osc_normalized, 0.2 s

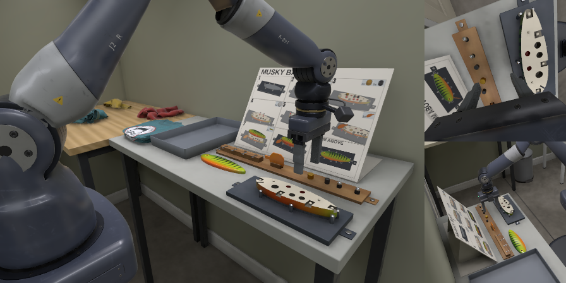R 573 -168 66, 0 0 -100, -100 0 0, 68. Base. Camera 40 -438 332, 62 71 -33, 74 -67 -6

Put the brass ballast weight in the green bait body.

[0.163, 0.029, -0.062, 0.000, 0.000, 0.000, -0.24, 0.000, 0.000, 0.000]
